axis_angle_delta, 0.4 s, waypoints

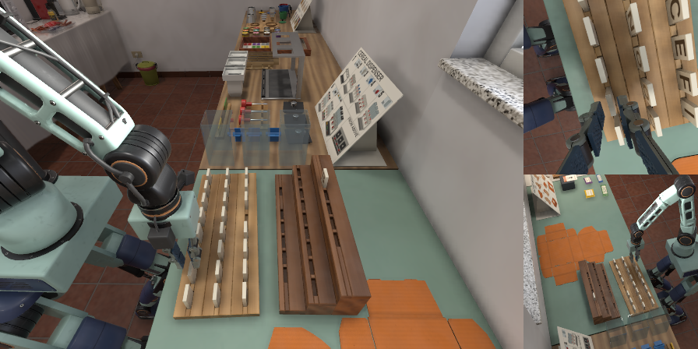R 343 -41 92, 0 0 -100, 100 7 0, 22. Base. Camera 518 -292 580, -3 72 -69, 100 3 -2

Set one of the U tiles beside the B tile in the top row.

position: 0.1 0.0 -3.6
base: 0.0 0.0 0.0
